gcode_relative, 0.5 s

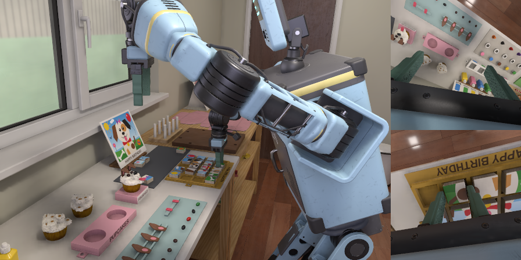R 264 -354 26, -6 1 -100, 29 96 0, 40. L 504 202 437, 0 0 -100, 0 100 0, 110. Base. Camera 365 1017 605, 1 -95 -30, -100 -1 2

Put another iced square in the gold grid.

T1 G91 G1 X49.8 Y-51.7 Z22.1 A0.0 B0.0 C0.0 S44.2
